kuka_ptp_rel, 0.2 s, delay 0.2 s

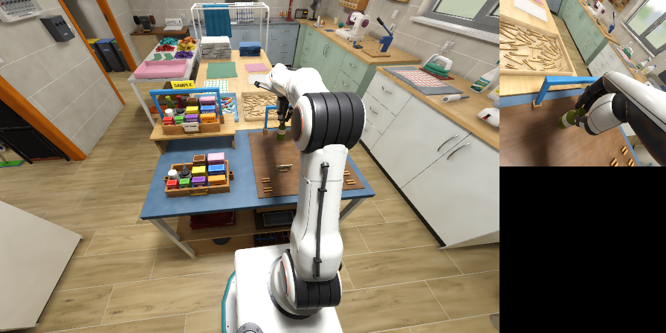R joints 3 26 82 -49 55 45, 765 -119 167, 1 -1 -100, 70 -71 2, 13, tips 21 50 176, 34 84 178, 9 85 177, -14 57 87, -30 57 78. Torso joints 484. Base. Camera 20 147 686, 64 -7 -76, -11 -99 0

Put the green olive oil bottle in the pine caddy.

PTP_REL {A1 -4.40, A2 -2.69, A3 1.97, A4 -2.20, A5 3.54, A6 2.52}
GRIP(0.6)
SET_ring({ring_x -0.8, ring_y 0.6, ring_z -2.9})
SET_little({little_x -0.5, little_y 0.5, little_z -1.5})
